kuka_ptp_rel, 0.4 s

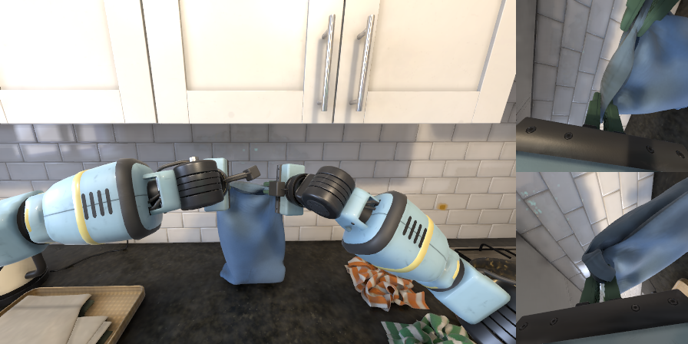R joints 94 23 -55 99 36 -62 142, 639 -29 1280, 85 45 -27, -32 5 -94, 9. L joints 120 27 -86 100 36 -75 -10, 638 86 1290, 95 -4 -32, -32 -5 -95, 7. Torso joints 484. Base. Head 0 15. Camera 150 0 1456, 97 0 -26, 0 -100 0

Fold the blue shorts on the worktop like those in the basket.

R: PTP_REL {A1 -3.85, A2 2.41, A3 0.49, A4 7.93, A5 3.60, A6 -6.34, A7 3.25}
R: GRIP(4.8)
L: PTP_REL {A1 -1.67, A2 1.75, A3 0.00, A4 7.67, A5 5.02, A6 -6.04, A7 3.14}
L: GRIP(4.0)
